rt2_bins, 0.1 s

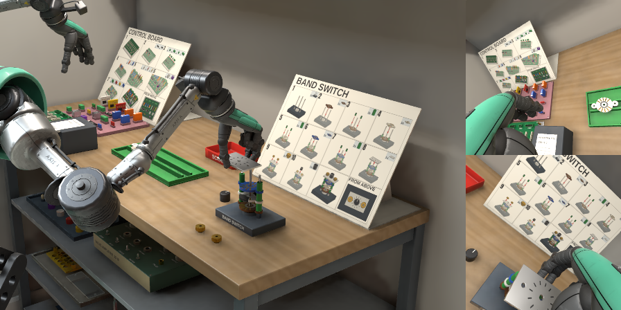R 304 -627 1005, 0 0 -100, 87 -49 0, 49, tips 14 16 124, 24 80 125, 7 80 125, -10 42 56, -22 42 51. L 507 -67 1127, 0 0 -100, -100 0 0, 96, tips 15 12 123, 21 -106 124, 4 -106 125, -13 -107 122, -28 -104 102. Base. Camera -989 -1151 1525, 87 36 -34, 39 -92 1

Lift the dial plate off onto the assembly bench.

0 113 136 121 128 128 128 164 128 128 128 128 128 128 128 128 128 128 128 128 128 128 128 128 128 128 128 128 128 0 128 128 128 128 128 128 128 128 128 128 128 128 128 128 128 128 128 128
